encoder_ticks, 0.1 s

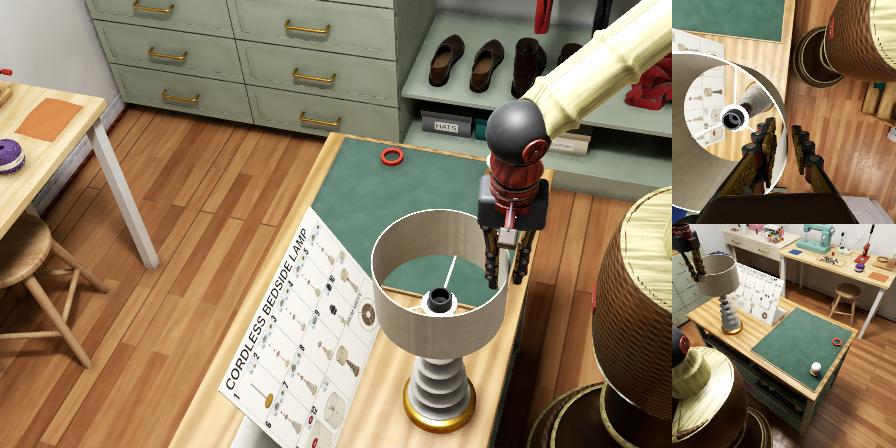R joints -34 -13 26 106 1 61 122, 378 240 424, -1 1 -100, -100 -2 1, 22. Torso joints 307. Base. Camera 385 994 1383, 21 -63 -75, -97 -21 -9
1662,1896,2344,3255,2060,2746,3438,22,307,0,0,2048

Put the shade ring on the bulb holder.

1660,1893,2344,3257,2058,2746,3439,22,307,0,0,2048
